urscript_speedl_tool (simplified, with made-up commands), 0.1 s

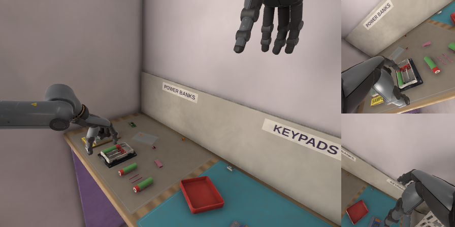R 167 16 370, 0 100 0, 79 0 61, 96, tips 17 -13 122, 29 106 123, 6 107 125, -18 107 121. L -217 391 547, 0 100 -1, -59 -1 -81, 52, tips 17 0 123, 28 -93 125, 6 -44 75, -13 -40 67. Camera 457, 3 42 91, 100 -7 0

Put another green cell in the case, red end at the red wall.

right: speedl(in_tool([0.000, 0.000, 0.000, 0.00, 0.00, 0.00]), a=5)
right: rq_move(0)
right: set_thumb([0.000, 0.000, 0.000])
right: set_index([0.000, 0.000, 0.000])
right: set_middle([0.000, 0.000, 0.000])
right: set_ring([0.000, 0.000, 0.000])
left: speedl(in_tool([0.191, -0.031, 0.002, 0.02, -0.01, 0.07]), a=5)
left: rq_move(116)
left: set_thumb([0.000, 0.000, 0.000])
left: set_index([0.000, 0.000, 0.000])
left: set_middle([0.000, 0.000, 0.000])
left: set_ring([0.000, 0.000, 0.000])
